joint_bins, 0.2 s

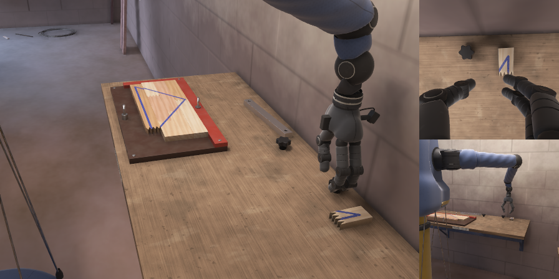R joints 98 51 -124 73 -64 13 -143, 839 -594 926, -1 2 -100, -24 -97 -2, 56, tips 0 -40 176, 15 39 178, -15 39 178. Torso joints 822. Base. Camera 203 -1236 1475, 39 79 -48, 90 -43 2

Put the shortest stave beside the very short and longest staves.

123 124 122 108 133 135 100 93 128 128 128 128 128 128 128 128 128 128 128 128 128
